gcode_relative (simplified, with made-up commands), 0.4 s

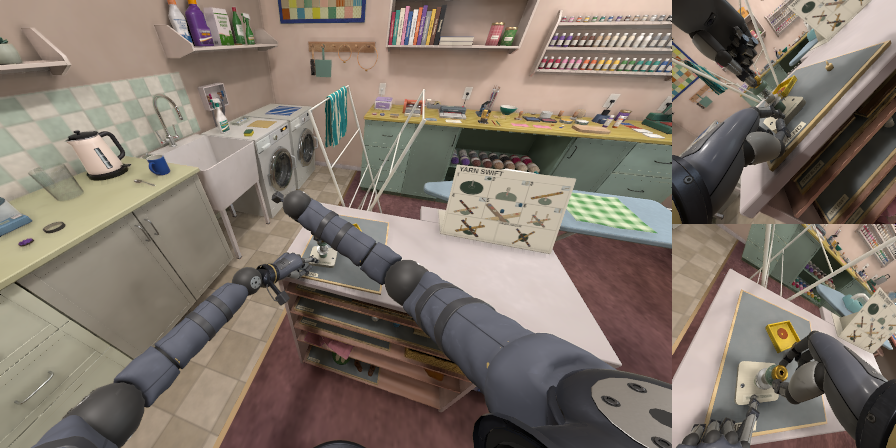R 666 -141 113, 0 1 -100, 59 -81 0, 10, tips 15 29 124, 16 64 125, 6 45 62, -10 43 55, -22 42 51. L 620 -57 3, 22 -33 -92, -53 75 -40, 0, tips 33 -78 95, 29 -110 121, 6 -40 64, -9 -37 59, -22 -37 54. Base. Head -17 40. Camera 129 -23 628, 73 -23 -64, -29 -96 0

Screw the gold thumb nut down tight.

T1 G91 G1 X0.6 Y-0.6 Z0.7 A0.1 B-0.2 C10.4 S0.0
T1 M100 (thumb) -2.6 -11.5 4.2
T1 M100 (index) -1.7 10.9 3.9
T2 M100 (index) -0.4 1.1 0.4
